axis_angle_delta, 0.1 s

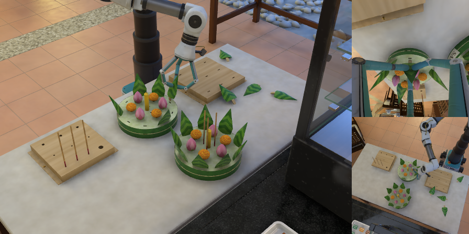R 653 -377 91, -5 -35 -94, 76 -62 19, 11, tips 0 -10 166, 10 5 166, -12 7 167. Base. Camera 1703 -1269 1056, -59 51 -62, 66 75 -1

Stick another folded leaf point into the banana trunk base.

position: -0.1 -0.1 -0.6; rotation: 0.62 -0.61 -0.49 1.4; gripper: 0.0; thumb: 0.0 0.1 0.0; index: -0.2 0.1 0.0; middle: 0.4 -0.3 -0.3
base: 0.0 0.0 0.0
